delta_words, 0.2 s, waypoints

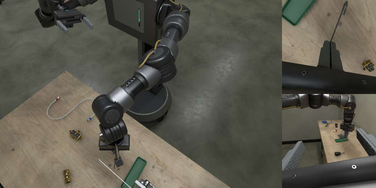R -281 498 692, 64 7 -77, -72 -28 -63, 110. L -114 758 228, -9 100 -4, -100 -9 -3, 1. Camera 868, -1 83 56, 100 1 0

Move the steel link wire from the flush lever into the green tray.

R right 0 L right 5 down 7 away 10 tipaway 3 ccw 29 tipleft 5 close 1
